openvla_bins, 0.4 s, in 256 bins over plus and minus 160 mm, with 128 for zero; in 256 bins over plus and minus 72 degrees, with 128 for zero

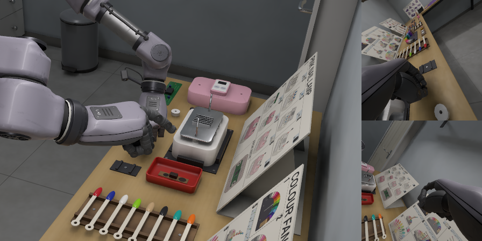R -64 53 785, 35 66 66, 83 -54 10, 0, tips 32 78 95, 26 110 122, 5 41 64, -11 37 59, -27 36 54. L -100 62 1266, -10 84 53, 3 -53 85, 5, tips 15 -38 124, 22 -60 125, 5 -56 125, -12 -41 57, -27 -39 53. Base. Camera 759, 10 -84 -53

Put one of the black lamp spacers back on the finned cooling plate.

128 128 128 128 128 128 0 128 128 128 128 128 128 128 128 128 128 128 128 128 128 128 149 95 106 128 128 128 0 128 128 128 128 128 128 128 128 128 128 127 127 128 127 127 128 128 128
